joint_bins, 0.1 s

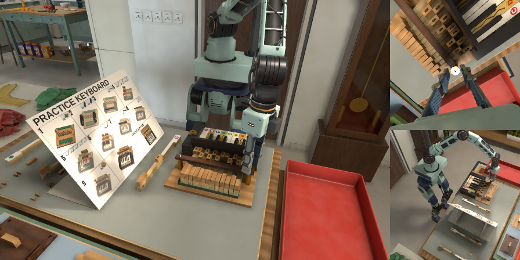R joints -42 54 -25 79 23 51 122, 566 251 107, 2 -3 -100, -94 34 -3, 34. Torso joints 437. Base. Camera 1150 294 579, -79 -30 -54, -35 94 0

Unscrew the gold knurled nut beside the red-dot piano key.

129 127 130 130 126 126 121 21 128 128 128 128
